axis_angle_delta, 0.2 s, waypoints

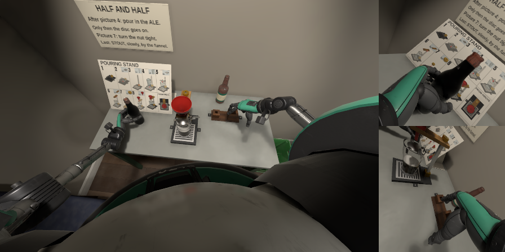R 351 -348 153, -1 1 -100, 87 50 -1, 96, tips 15 -11 123, 23 102 125, 7 104 125, -10 41 66, -22 39 59. L 564 188 87, 49 -84 -25, -86 -51 1, 70, tips 15 -5 124, 21 -91 126, 4 -90 125, -13 -90 121, -27 -83 111. Base. Head -14 60. Camera 67 -16 704, 47 -12 -87, -24 -97 0

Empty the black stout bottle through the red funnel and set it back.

right position: 0.0 0.0 0.0; thumb: 0.0 0.0 0.0; index: 0.0 0.2 -0.1; middle: 0.0 0.0 0.0; ring: 0.0 0.0 0.0; little: 0.0 0.0 0.0
left gripper: 6.2; thumb: 0.0 -0.5 0.0; index: 0.0 0.4 0.0; middle: 0.0 0.5 0.0; ring: 0.0 0.5 0.0; little: -0.1 -0.3 -0.1
base: 0.0 0.0 0.0
head: 0.1 -0.2
